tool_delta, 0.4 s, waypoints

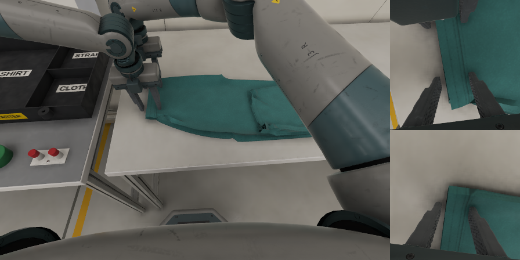R -163 470 509, 7 99 -7, 100 -7 6, 50. L -156 470 399, 6 99 8, 100 -7 6, 51. Base. Head -3 57. Camera 494, 0 84 54, 100 0 0

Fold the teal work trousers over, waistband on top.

R500500506499500500500 L500500506 B500500500 E499500
